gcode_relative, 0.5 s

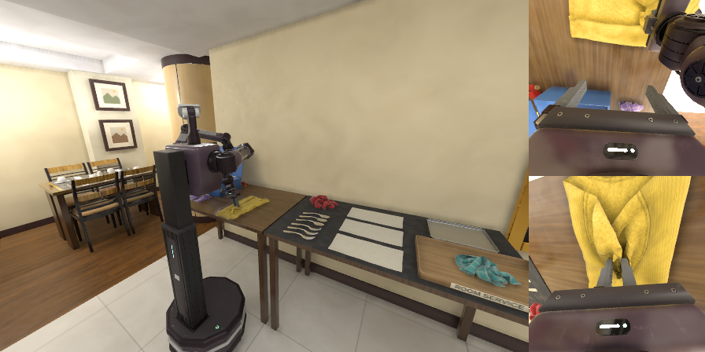R 383 17 37, 0 -34 -94, -1 94 -34, 16. L 487 169 261, 0 0 -100, -100 -1 0, 110. Base. Camera -664 -966 656, 80 55 -26, 56 -83 -3

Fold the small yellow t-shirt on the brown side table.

T1 G91 G1 X0.0 Y2.9 Z4.5 A2.1 B0.0 C0.0 S25.3
